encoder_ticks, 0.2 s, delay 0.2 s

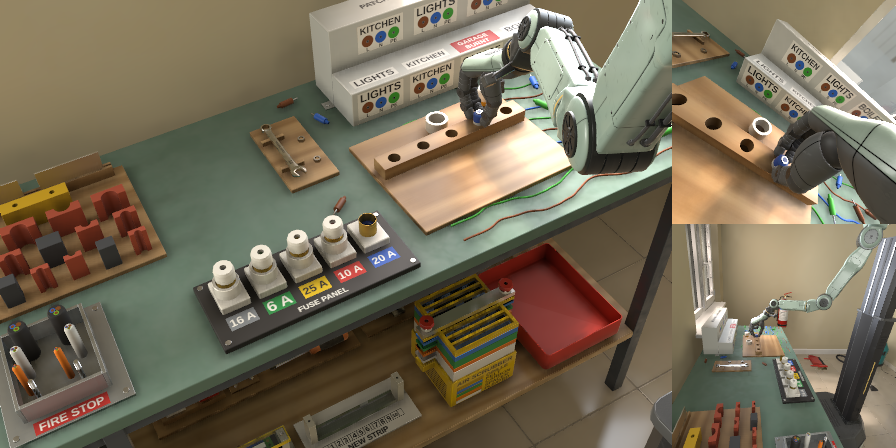R joints 27 19 65 20 -52 -35, 653 -210 56, 0 0 -100, 100 0 0, 14, tips 20 40 148, 31 73 150, 8 73 150, -13 48 76. Torso joints 832. Base. Camera -283 536 975, 64 -29 -71, -47 -88 -6
2355,2267,2791,2275,1451,1654,14,20,40,148,31,73,150,8,73,150,-13,48,76,832,0,0,2048

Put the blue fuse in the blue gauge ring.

2355,2260,2839,2265,1413,1671,0,20,49,146,30,67,148,7,67,148,-13,49,71,832,0,0,2048
